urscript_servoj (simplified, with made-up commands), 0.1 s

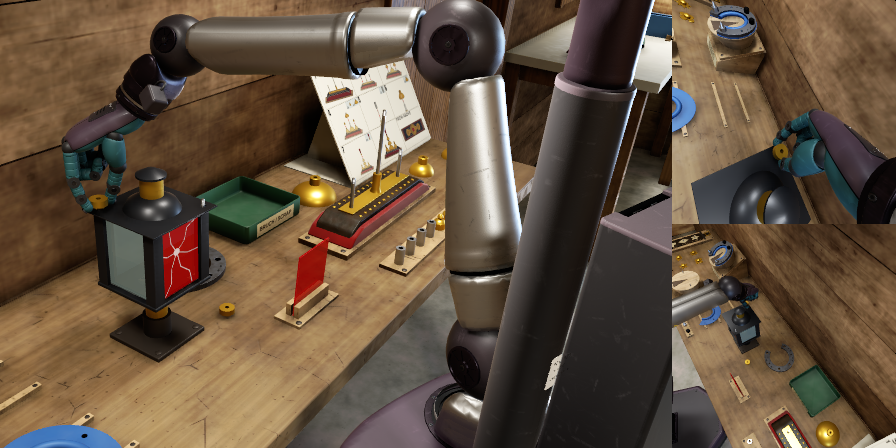R joints 4 23 34 80 10 50 -39, 546 265 231, 0 0 -100, 52 85 0, 3, tips 4 33 125, 27 59 126, 7 44 70, -9 39 64, -21 40 56. Torso joints 575. Camera -295 596 665, 65 -60 -46, -64 -76 8
servoj([0.0766, 0.3984, 0.5879, 1.3933, 0.1799, 0.8706, -0.6875])
rq_move(247)
set_thumb([0.004, 0.033, 0.125])
set_index([0.027, 0.059, 0.126])
set_middle([0.007, 0.044, 0.070])
set_ring([-0.009, 0.039, 0.064])
set_little([-0.021, 0.040, 0.056])
set_torso([0.575])

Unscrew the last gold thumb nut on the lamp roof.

servoj([0.0765, 0.3993, 0.5882, 1.3934, 0.1799, 0.8705, -0.6884])
rq_move(251)
set_thumb([0.000, 0.033, 0.125])
set_index([0.031, 0.059, 0.126])
set_middle([0.007, 0.044, 0.069])
set_ring([-0.009, 0.040, 0.064])
